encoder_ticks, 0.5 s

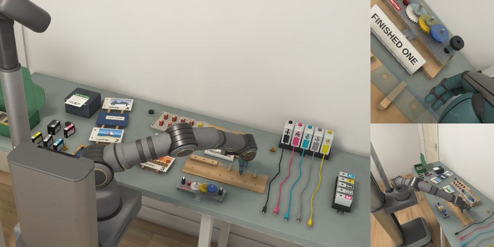R joints 65 65 33 63 0 34 -57, 518 -370 24, -1 -1 -100, 100 2 -1, 40, tips 13 13 105, 20 66 105, 5 66 105. Torso joints 534. Base. Camera -894 -551 1166, 79 24 -56, 33 -94 7
2792,2790,2426,2766,2049,2429,1397,40,13,13,105,20,66,105,5,66,105,534,0,0,2048

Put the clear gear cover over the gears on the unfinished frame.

2793,2790,2427,2766,2049,2428,1396,26,13,21,105,20,58,105,5,58,105,534,0,0,2048
